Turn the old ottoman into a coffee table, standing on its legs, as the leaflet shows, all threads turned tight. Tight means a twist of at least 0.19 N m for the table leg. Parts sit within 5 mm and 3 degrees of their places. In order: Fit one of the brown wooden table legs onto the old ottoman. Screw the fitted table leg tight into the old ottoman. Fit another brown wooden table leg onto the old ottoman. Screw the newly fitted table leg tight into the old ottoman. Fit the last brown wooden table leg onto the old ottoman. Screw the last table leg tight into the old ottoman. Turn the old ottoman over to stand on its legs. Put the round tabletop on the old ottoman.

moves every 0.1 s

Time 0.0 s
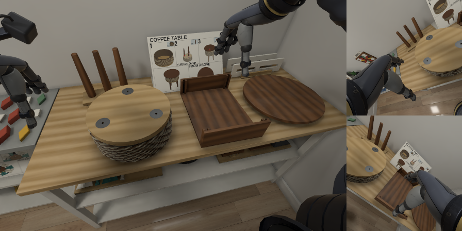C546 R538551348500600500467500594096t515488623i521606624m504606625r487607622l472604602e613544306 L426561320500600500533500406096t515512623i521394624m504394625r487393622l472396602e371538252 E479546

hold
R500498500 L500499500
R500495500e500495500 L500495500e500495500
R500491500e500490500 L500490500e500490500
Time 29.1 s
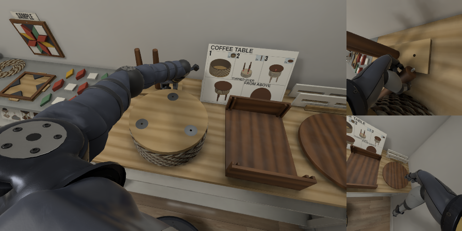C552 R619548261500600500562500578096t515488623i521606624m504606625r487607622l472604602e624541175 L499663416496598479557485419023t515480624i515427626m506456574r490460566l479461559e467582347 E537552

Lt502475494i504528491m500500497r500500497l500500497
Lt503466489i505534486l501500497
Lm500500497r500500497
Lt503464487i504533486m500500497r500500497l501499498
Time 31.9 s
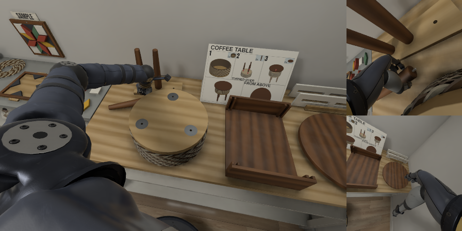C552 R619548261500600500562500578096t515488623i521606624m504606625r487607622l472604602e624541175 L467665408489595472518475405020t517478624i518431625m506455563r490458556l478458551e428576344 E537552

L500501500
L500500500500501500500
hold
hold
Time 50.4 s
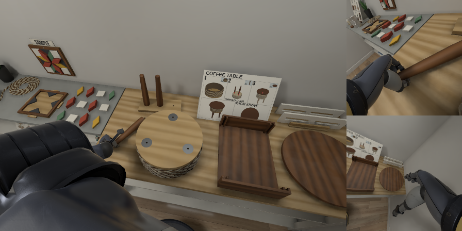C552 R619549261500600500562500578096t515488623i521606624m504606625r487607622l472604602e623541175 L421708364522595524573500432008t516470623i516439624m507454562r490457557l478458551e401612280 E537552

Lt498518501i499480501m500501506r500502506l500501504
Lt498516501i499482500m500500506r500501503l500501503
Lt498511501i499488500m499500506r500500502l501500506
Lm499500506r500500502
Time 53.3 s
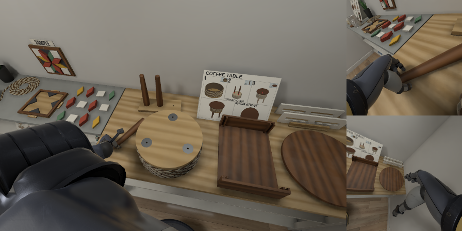C552 R619549261500600500562500578096t515488623i521606624m504606625r487607622l472604602e623541175 L421707364523594524573499432025t515482625i515426625m506456574r490460566l479461560e400611281 E537552

Lt498494499i500498501
Li500498501
Lt498496499i500499500
Li500499500
Lt499498499
Lt499499500
L498502500501499500500i500498500
L498502499503499498500t499501500
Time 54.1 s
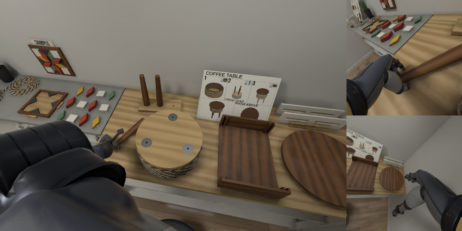C552 R619549261500600500562500578096t515488623i521606624m504606625r487607622l472604602e623541175 L421708365523594524573500432024t515480624i515425625m506456574r490460566l479461560e401612280 E537552

L499502499505498496500
L499501499507497495500t499501500i499500500e505506487
L500500499508497494500t500501500i500501500
L500500499509497493500t500502500
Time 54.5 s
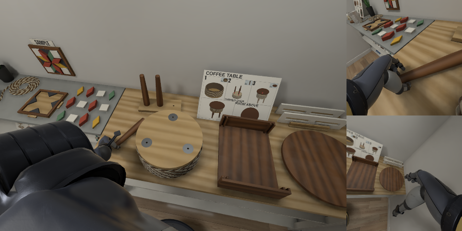C552 R619549261500600500562500578096t515488623i521606624m504606625r487607622l472604602e623541175 L421707364528591532576500435025t514480624i515423625m506456574r490460566l479461560e402614275 E537552

L500500499509497493500t501502500
L500499499507498495500
L500499499506498496500
L500500500505498496500
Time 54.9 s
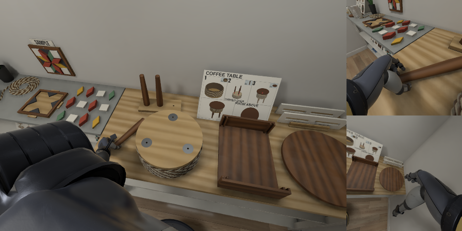C552 R619548261500600500562500578096t515488623i521606624m504606625r487607622l472604602e623541175 L421707364535583544578500438027t515482624i515424625m506456574r490460566l479461560e407618268 E537552

hold
L500500500
hold
hold
hold
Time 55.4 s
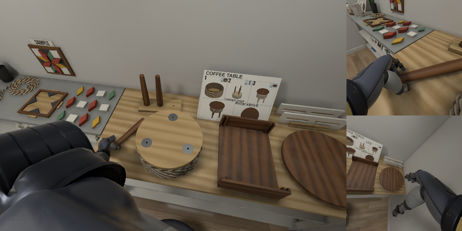C552 R619548261500600500562500578096t515488623i521606624m504606625r487607622l472604602e623541175 L421707364536581546579500438027t515482624i515424625m506456574r490460566l479461560e409619266 E537552

L499499497500503500500t501496501i500505500
L498499495500506500500
L498500496500505500500t500496500i500505500
Lt500495500i500505500
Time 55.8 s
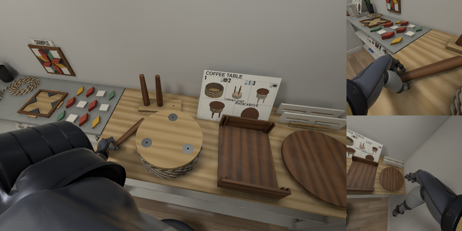C552 R619548261500600500562500578096t515488623i521606624m504606625r487607622l472604602e623541175 L421707363539581544575500434021t515479625i515428625m506456574r490460566l479461560e408618265 E537552

Lt500495500i500505500
Lt500496500i500505500
Lt500495500i500505500
Lt500495500i499500500
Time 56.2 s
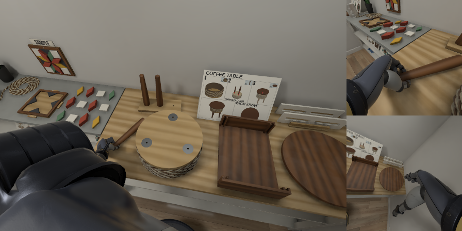C552 R619549261500600500562500578096t515488623i521606624m504606625r487607622l472604602e623541175 L421707363539581544575500434014t515474625i516433626m506456574r490460566l479461560e408618265 E537552

Lt500498500
Lt500493498i501509498m500500499r500500499l500500499
Lt501486496i503518495m500500497r500500497l500500497
Lt502480493i504524492
Li503522492m500500497r500500497
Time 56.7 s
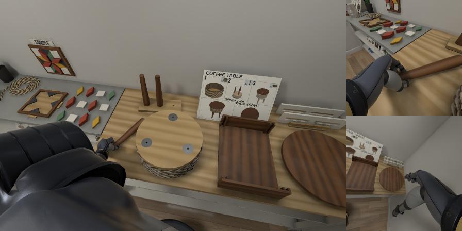C552 R619548261500600500562500578096t515488623i521606624m504606625r487607622l472604602e623541175 L421707363539581544575500434011t516472624i516435625m506456572r490460564l479461557e408618265 E537552

Lt501479493i503522492m500500497r500500497l501499498
Lm500500497l501499498
Lm500500497r500500497l501499498
L500499500m500500497r500500497l500500498
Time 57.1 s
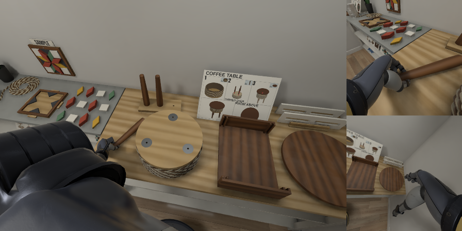C552 R619548261500600500562500578096t515488623i521606624m504606625r487607622l472604602e623541175 L421707363539581544575500434011t515472624i515435625m506456569r490460561l479460555e408618265 E537552

L500494500
L500489501m500500497r500499497l500500498
L501482502e484487502
L503475503e480483503
